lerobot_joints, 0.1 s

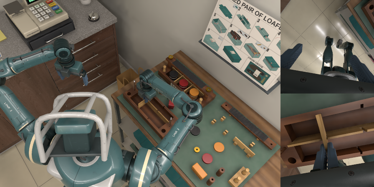R joints 97 25 -103 86 -81 81 -87, 496 -95 89, -3 1 -100, -55 -84 1, 4. L joints 149 48 -117 109 131 -98 54, 355 216 344, 0 0 -100, 0 -100 0, 110. Torso joints 388. Base. Camera -206 -276 1254, 53 16 -83, 28 -96 0
{"right_j1.pos": 97.0, "right_j2.pos": 25.1, "right_j3.pos": -103.1, "right_j4.pos": 86.4, "right_j5.pos": -81.1, "right_j6.pos": 80.8, "right_j7.pos": -87.1, "right_grip.pos": 3, "left_j1.pos": 149.0, "left_j2.pos": 48.0, "left_j3.pos": -116.7, "left_j4.pos": 108.6, "left_j5.pos": 131.2, "left_j6.pos": -97.9, "left_j7.pos": 54.3, "left_grip.pos": 100, "t1.pos": 388.2, "forward.pos": 0.0, "left.pos": 0.0, "turn_left.pos": 0.0}

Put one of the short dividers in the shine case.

{"right_j1.pos": 96.9, "right_j2.pos": 24.8, "right_j3.pos": -103.5, "right_j4.pos": 86.3, "right_j5.pos": -82.0, "right_j6.pos": 80.1, "right_j7.pos": -84.6, "right_grip.pos": 0, "left_j1.pos": 149.0, "left_j2.pos": 47.9, "left_j3.pos": -116.7, "left_j4.pos": 108.5, "left_j5.pos": 131.1, "left_j6.pos": -97.9, "left_j7.pos": 54.2, "left_grip.pos": 100, "t1.pos": 387.9, "forward.pos": -0.2, "left.pos": -0.1, "turn_left.pos": 0.0}
